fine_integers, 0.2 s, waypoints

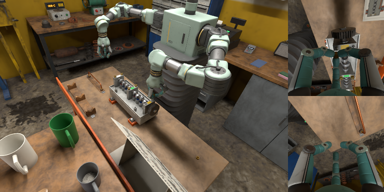R 377 -453 199, 0 0 -100, 50 -86 0, 27, tips 0 -22 147, 18 11 147, -19 10 147. L 390 135 196, -1 1 -100, 93 37 0, 9, tips 0 13 131, 11 -6 131, -11 -6 131. Base. Camera 885 609 780, -50 -57 -65, -77 63 5
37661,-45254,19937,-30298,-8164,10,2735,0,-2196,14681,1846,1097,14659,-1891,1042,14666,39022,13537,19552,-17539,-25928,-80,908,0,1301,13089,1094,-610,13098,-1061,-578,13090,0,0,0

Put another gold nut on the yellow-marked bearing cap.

37677,-45204,20011,-30331,-8272,18,2772,0,-2163,14636,1949,1129,14660,-1948,1104,14618,39149,13337,18141,-17354,-26089,2,0,0,585,12602,1,-9,12316,12,-28,12305,-25,-9,0
